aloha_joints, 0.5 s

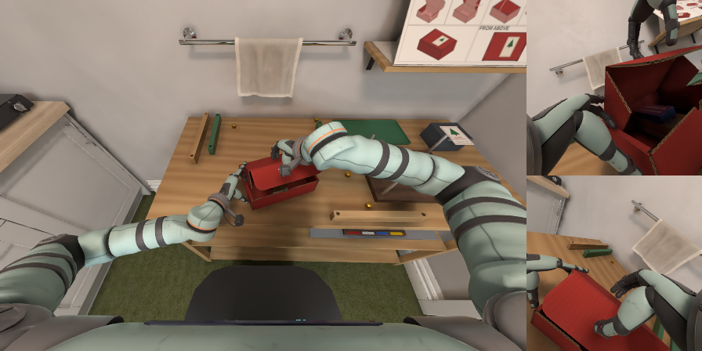R joints 58 46 -52 128 69 -94 96, 427 -44 188, 1 19 -98, 94 33 8, 52, tips 12 7 104, 18 72 106, 3 72 106. L joints 30 46 -65 124 -12 -64 126, 425 58 83, 45 -51 -74, -87 -5 -49, 81, tips 10 17 101, 18 -112 91, 5 -55 105. Torso joints 287. Base. Head 0 50. Camera 109 1 585, 58 0 -82, 0 -100 0
[0.527, 0.803, -1.139, 2.165, -0.205, -1.121, 2.194, 1.00, 0.010, 0.017, 0.101, 0.018, -0.112, 0.091, 0.005, -0.055, 0.105, 1.021, 0.808, -0.914, 2.229, 1.212, -1.646, 1.680, 0.64, 0.012, 0.007, 0.104, 0.018, 0.072, 0.106, 0.003, 0.072, 0.106, 0.287, 0.000, 0.000, 0.000, 0.002, 0.874]

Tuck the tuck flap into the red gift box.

[0.531, 0.797, -1.142, 2.149, -0.197, -1.116, 2.193, 1.00, 0.010, 0.017, 0.101, 0.019, -0.112, 0.091, 0.005, -0.054, 0.105, 0.780, 0.801, -0.956, 2.296, 0.676, -1.433, 1.610, 0.65, 0.012, 0.008, 0.104, 0.018, 0.071, 0.106, 0.003, 0.071, 0.105, 0.287, 0.000, 0.000, 0.000, 0.001, 0.874]
